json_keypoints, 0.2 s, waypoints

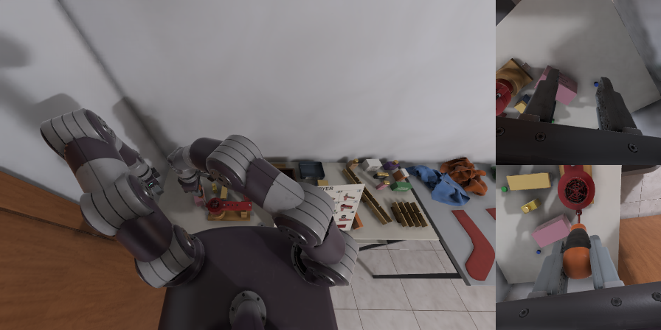R 327 214 1073, 1 0 -100, -100 -5 -1, 29. L 361 422 1017, -1 -1 -100, 74 68 -1, 46. Base. Head 0 56. Camera 12 3 1729, 56 0 -83, 0 -100 0
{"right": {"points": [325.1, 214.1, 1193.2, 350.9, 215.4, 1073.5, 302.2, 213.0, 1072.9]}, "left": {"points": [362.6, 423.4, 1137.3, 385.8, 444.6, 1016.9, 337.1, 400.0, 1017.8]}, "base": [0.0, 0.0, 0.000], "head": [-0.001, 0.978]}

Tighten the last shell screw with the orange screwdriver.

{"right": {"points": [323.4, 214.2, 1190.3, 341.6, 205.6, 1070.5, 307.5, 221.3, 1070.1]}, "left": {"points": [362.8, 423.4, 1137.3, 386.0, 444.7, 1016.9, 337.3, 400.0, 1017.8]}, "base": [0.1, 0.0, 0.000]}
